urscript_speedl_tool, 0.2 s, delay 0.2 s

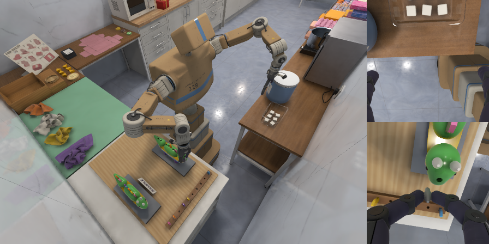R -50 929 460, 0 100 -1, 53 1 85, 6, tips 0 -12 145, 0 11 146. L 538 873 965, 0 100 0, -65 0 -76, 126, tips 0 75 146, 0 -74 147. Base. Camera 1915, -5 79 61, 100 7 0

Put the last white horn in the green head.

speedl(in_tool([0.012, 0.013, -0.010, 0.00, 0.00, 0.00]), a=5) # right
rq_move(255) # right
set_thumb([0.000, 0.000, 0.000]) # right
set_index([0.000, 0.000, 0.000]) # right
speedl(in_tool([0.000, 0.000, 0.000, 0.00, 0.00, 0.00]), a=5) # left
rq_move(0) # left
set_thumb([0.000, 0.000, 0.000]) # left
set_index([0.000, 0.000, 0.000]) # left
set_base([0.000, 0.000, 0.00])
